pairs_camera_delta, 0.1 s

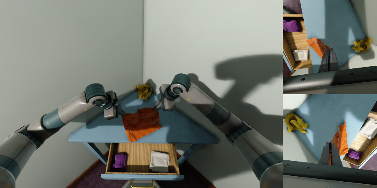R 87 83 712, -28 47 83, 9 88 -47, 7. L -108 111 694, 26 42 87, -16 -87 47, 2. Base. Head 0 49. Camera 1596, 0 -66 -75

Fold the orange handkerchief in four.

R: position x=+14 y=-10 z=-36 rotation rx=+2.9 ry=+0.8 rz=+3.6 grip=-2 | L: position x=+8 y=-27 z=-24 rotation rx=+3.0 ry=+3.9 rz=+4.9 grip=-2 | base forward=+0 left=+0 turn_left=+0.0
